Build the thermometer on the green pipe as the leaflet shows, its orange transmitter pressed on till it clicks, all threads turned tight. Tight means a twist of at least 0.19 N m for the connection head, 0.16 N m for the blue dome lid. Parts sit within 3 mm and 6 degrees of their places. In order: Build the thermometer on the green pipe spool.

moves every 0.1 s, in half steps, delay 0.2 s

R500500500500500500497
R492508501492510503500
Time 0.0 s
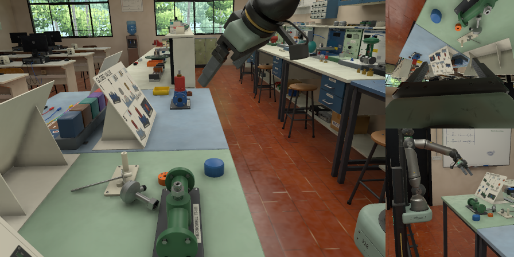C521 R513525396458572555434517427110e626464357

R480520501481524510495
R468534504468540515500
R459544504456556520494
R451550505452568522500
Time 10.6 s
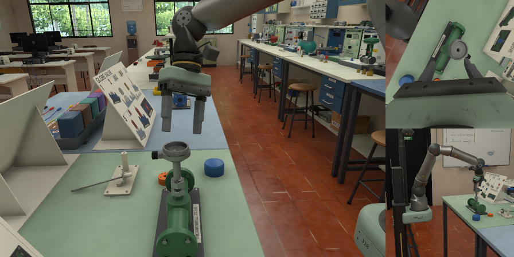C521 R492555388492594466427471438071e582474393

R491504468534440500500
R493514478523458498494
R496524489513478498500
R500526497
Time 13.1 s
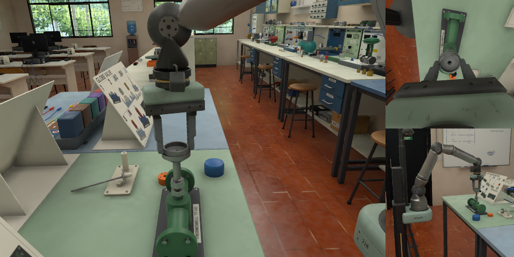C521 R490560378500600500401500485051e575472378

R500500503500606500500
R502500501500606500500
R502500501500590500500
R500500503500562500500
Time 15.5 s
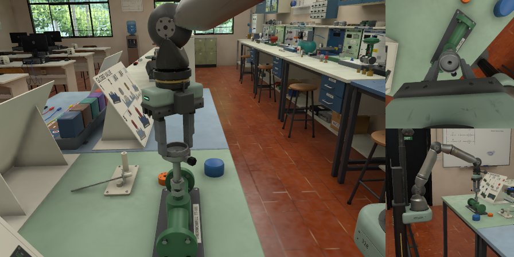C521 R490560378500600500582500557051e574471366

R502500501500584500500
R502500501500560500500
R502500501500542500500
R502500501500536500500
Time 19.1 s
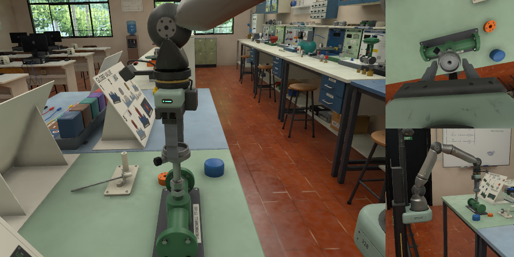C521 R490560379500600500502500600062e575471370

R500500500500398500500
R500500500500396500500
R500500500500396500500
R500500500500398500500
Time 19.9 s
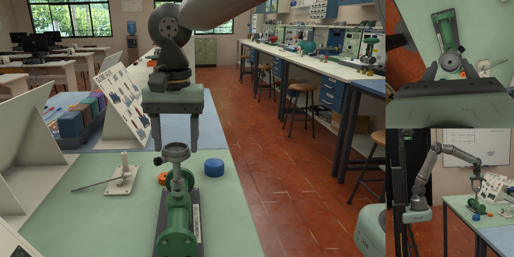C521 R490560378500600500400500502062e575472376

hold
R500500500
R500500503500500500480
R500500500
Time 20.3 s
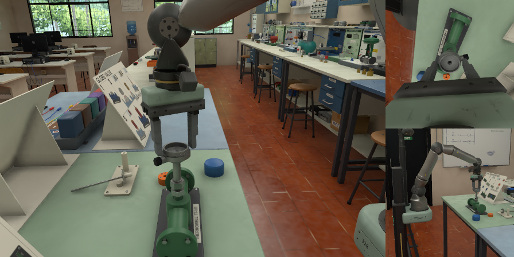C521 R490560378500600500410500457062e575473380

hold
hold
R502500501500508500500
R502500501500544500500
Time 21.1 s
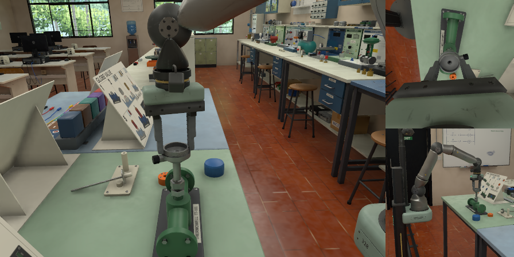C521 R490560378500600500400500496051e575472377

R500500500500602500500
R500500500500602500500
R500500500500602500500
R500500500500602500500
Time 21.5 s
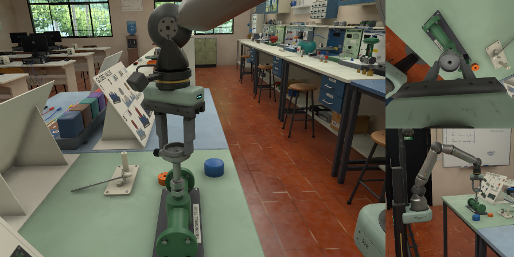C521 R490560378500600500427500568051e575471373

R500500500500596500500
R499500502500572500500
R499500502500548500500
R499500502500538500500
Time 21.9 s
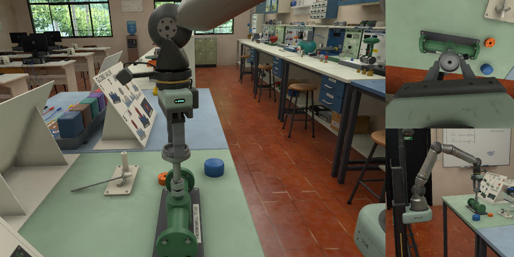C521 R490560378500600500484500599051e575471371

R499500502500534500500
R499500502500532500500
R499500502500534500500
R499500502500534500500
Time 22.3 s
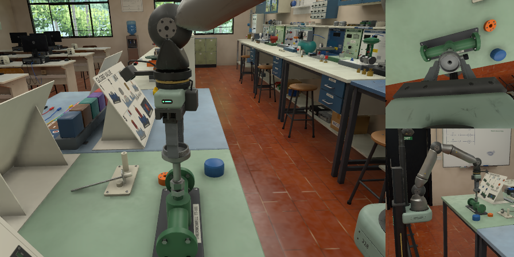C521 R490560378500600500516500599051e574471369

R499500502500534500500
R499500502500532500500
R499500502500532500500
R500500503500534500500
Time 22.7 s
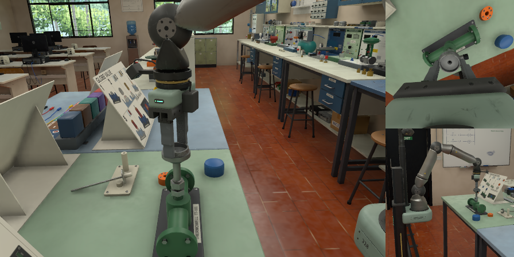C521 R490560378500600500541500591051e574471368

R500500503500538500500
R500500503500562500500
R500500503500588500500
R500500503500600500500
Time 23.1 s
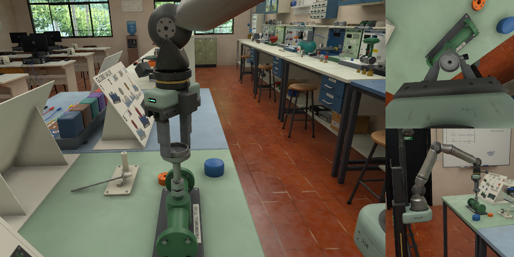C521 R490560378500600500564500577051e574471367

R500500503500602500500
R500500503500602500500
R500500503500602500500e500500494
R500500503500602500500
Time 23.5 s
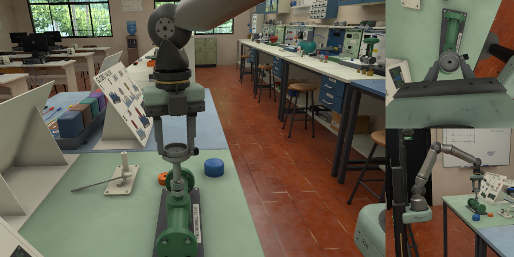C521 R490560378500600500599500516051e574471365

R500500503500602500500
R500500503500602500500
R502500501500602500500
R502500501500602500500
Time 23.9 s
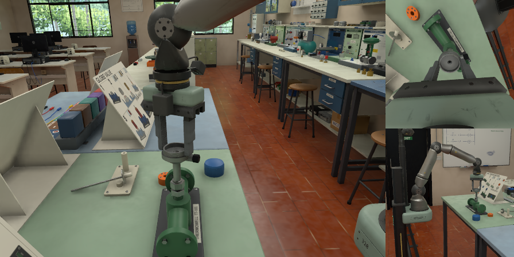C521 R489560378500600500582500442051e573471363

R502500501500596500500
R502500501501558498500
R502500501501520498500
hold
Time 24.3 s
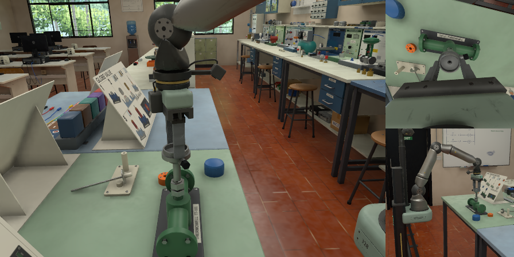C521 R489560378500600500515500401051e573471359

R502500501500500500500
hold
R502500501500500500511
hold
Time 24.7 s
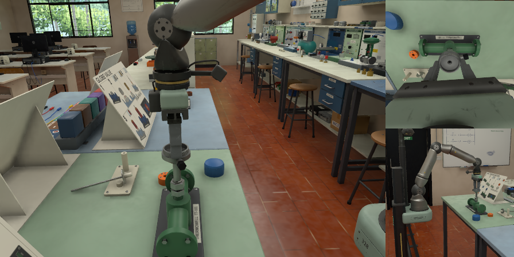C521 R489560378500600500511500401051e573471359

hold
hold
R500500500500492500500
R500500500500456500500
R500500500500418500500
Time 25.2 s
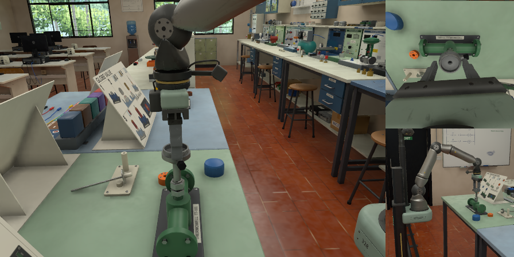C521 R490560379500600500511500401062e573471359

R500500500500402500500
R500500500500400500500
R500500500500400500500
R500500500500398500500
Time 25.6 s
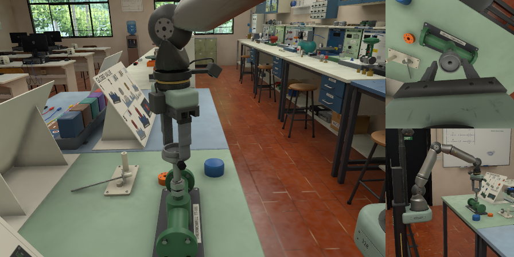C521 R490560379500600500558500419062e573471361

R500500500500398500500
R500500500500398500500
R500500500500398500500
R500500500500398500500
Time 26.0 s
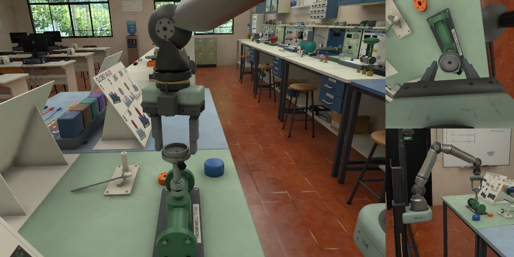C521 R490560378500600500598500482062e574471364

R500500500500400500500e503500518
R500500500500400500500
R500500500500398500500
R500500500500398500500
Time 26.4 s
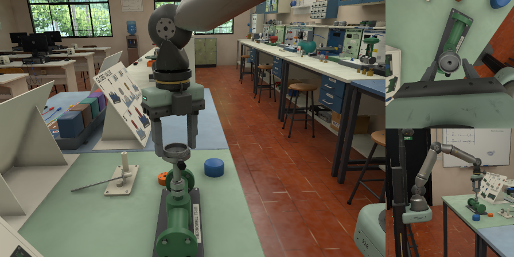C521 R490560378500600500583500556062e574471367

R500500500500400500500
R500500500500404500500
R500500500500426500500
R500500500500452500500
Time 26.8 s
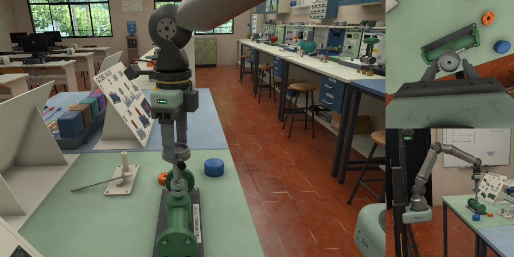C521 R490560378500600500511500599062e575471370

R500500500500466500500
R500500500500468500500
R500500500500466500500
R500500500500466500500
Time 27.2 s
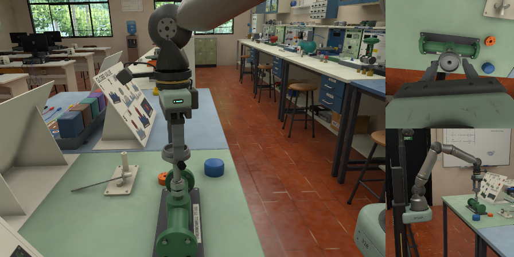C521 R490560378500600500477500597062e575471371

R500500500500468500500
R500500500500468500500
R500500500500466500500
R500500500502466501500
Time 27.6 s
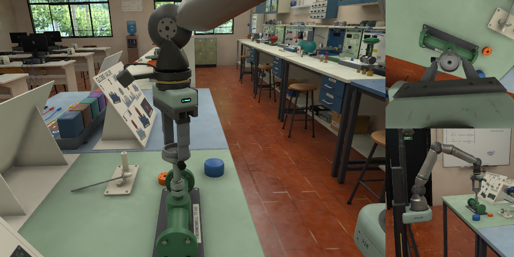C521 R490560378500600500453500588062e575471372

R500500500502468501500
R500500500500462500500
R500500500500438500500
R500500500500414500500
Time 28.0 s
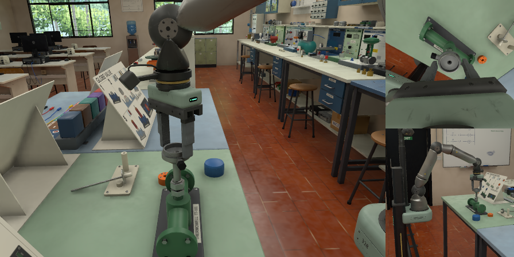C521 R490560378499600500432499573062e575471373

R500500500501402498500e500504521
R500500500501398498500
R500500500500398500500
R500500500500406500500
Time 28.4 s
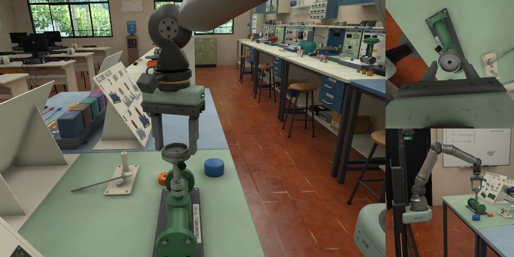C521 R490560378500600500403500523062e575472376

R500502500500442500500
R500500500500480500500
hold
R500500500500500500480
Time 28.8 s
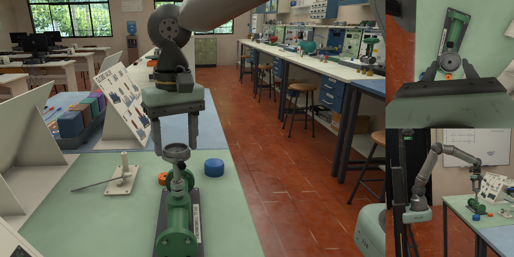C521 R490561379500600500408500460062e575473379

R500500500
hold
hold
R502500501500508500500
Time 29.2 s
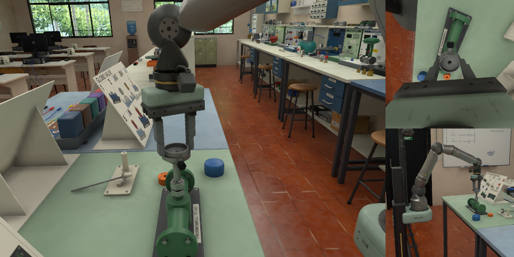C521 R490560378500600500409500459051e575473379

R502500501500544500500
R500500500500582500500
R500500500500600500500
R500500500500602500500
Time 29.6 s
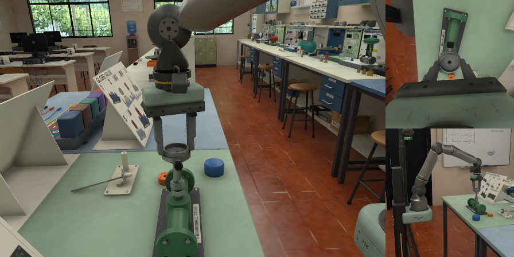C521 R490560378500600500402500480051e575472378

R500500500500602500500
R500500500500602500500
R500500500500602500500
R500500500500596500500
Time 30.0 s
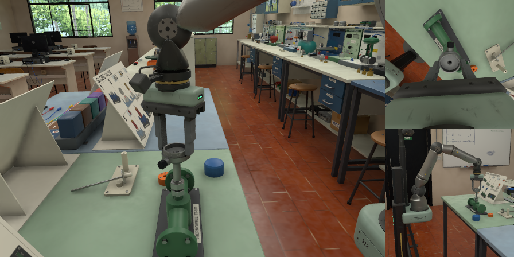C521 R490560378500600500416500555051e575472375

R500500500500572500500
R500500500500548500500
R499500502500536500500
R499500502500534500500
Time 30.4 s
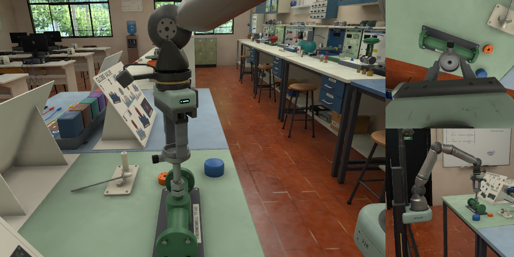C521 R490561378500600500464500593051e575471372

R499500502500534500500
R499500502500534500500
R499500502500534500500
R499500502500534500500
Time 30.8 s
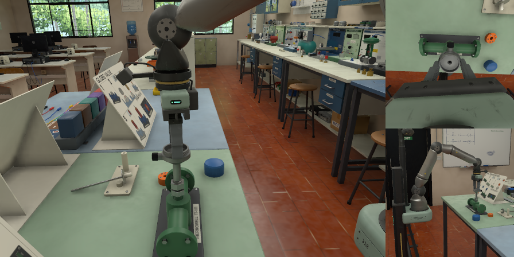C521 R490561378500600500489500599051e574471371

R499500502500534500500
R499500502502532501500
R499500502502532501500
R499500502500534500500
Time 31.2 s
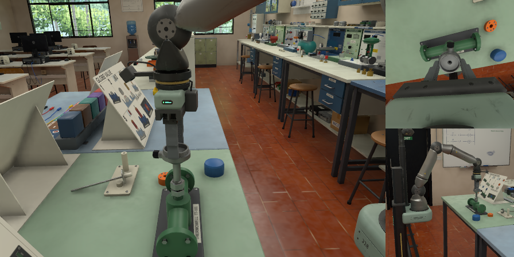C521 R490561378500600500518500598051e574471369

R499500502500534500500
R499500502500534500500
R499500502500534500500
R500500503500534500500
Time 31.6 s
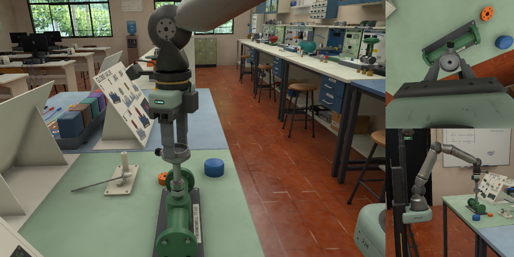C521 R490561378500600500543500590051e574471368

R500500503502532501500
R500500503502538501500
R500500503500562500500
R500500503500588500500
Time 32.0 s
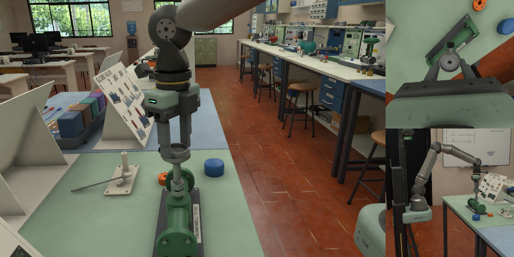C521 R490561378500600500562500578051e574471367

R500500503500600500500e498500496
R500500503500602500500
R500500503500602500500
R500500503500602500500
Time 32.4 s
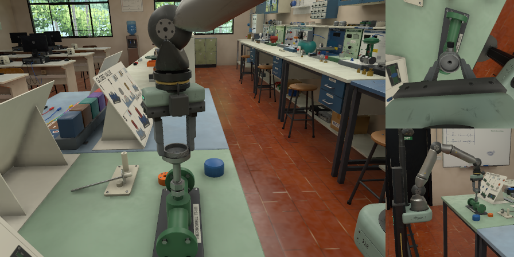C521 R490561378500600500597500523051e574471366

R500500503501602498500
R500500503501602498500
R500500503500602500500
R502500501500602500500
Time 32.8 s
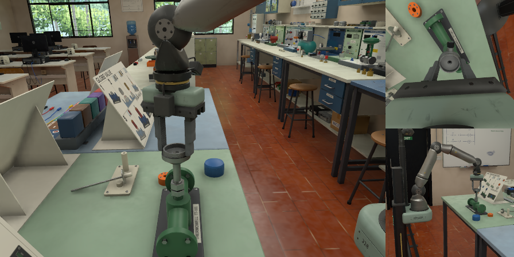C521 R489561378500600500586500449051e573471363

R502500501500602500500
R502500501500596500500
R502500501500560500500
hold
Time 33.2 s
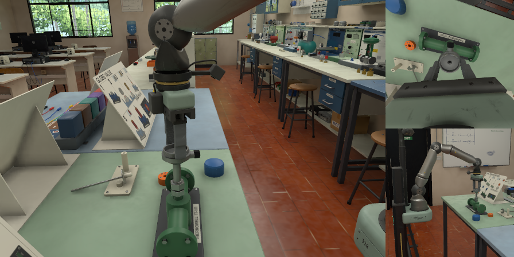C521 R489561378499600500526500403051e573471360

hold
hold
R502500501500500500511
hold
hold
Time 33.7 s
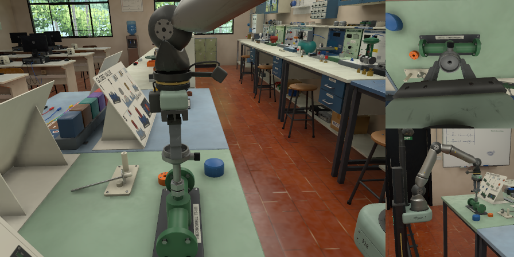C521 R489561378499600500509500400051e573471359

hold
R500500500501476498500
R500500500501436498500
R500500500498408499500
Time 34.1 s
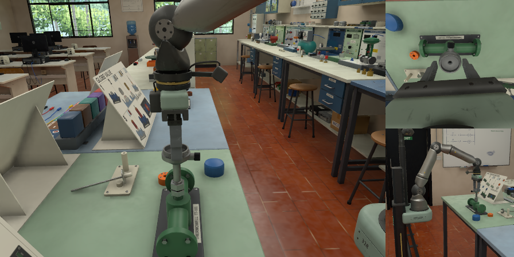C521 R490561379499600500509500400062e573471359

R500500500498398499500
R500500500500398500500
R500500500500398500500
R500500500500398500500
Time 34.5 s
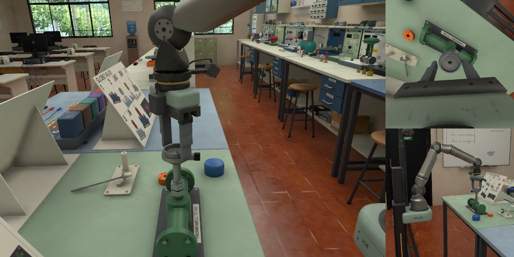C521 R490561379500600500564500423062e573471361

R500500500500398500500
R501500498500398500500
R500500500500398500500
R500500500500398500500e501502520
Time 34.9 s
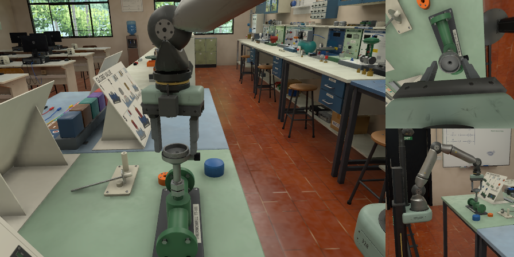C521 R490561378500600500600500490062e573471364

R500500500500398500500
R500500500500398500500
R498500499500398500500
R499500502500414500500
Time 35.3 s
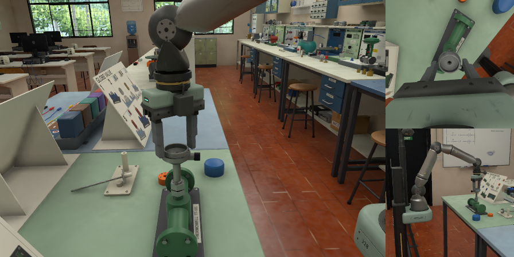C521 R490561379500600500578500563062e574471367

R502500501500442500500
R501500498500460500500
R500500500500466500500
R499500502501468498500
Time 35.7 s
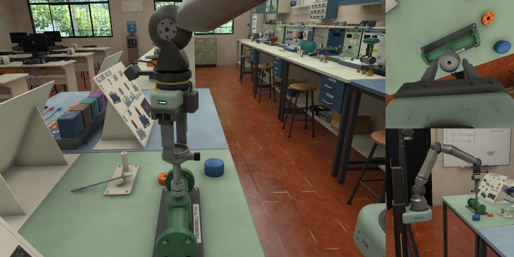C521 R490561378499600500522500597062e575471370

R500500500501468498500
R501500498500466500500
R500500500500466500500
R500500500500468500500
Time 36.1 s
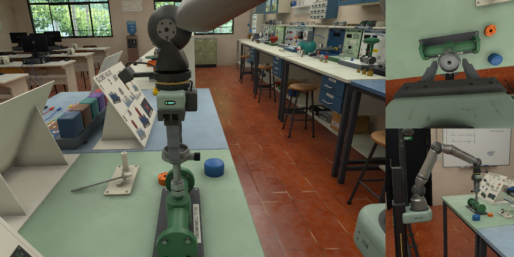C521 R490561378500600500500500600062e574471370

R500500500500468500500
R500500500500466500500
R500500500500466500500
R500500500500466500500
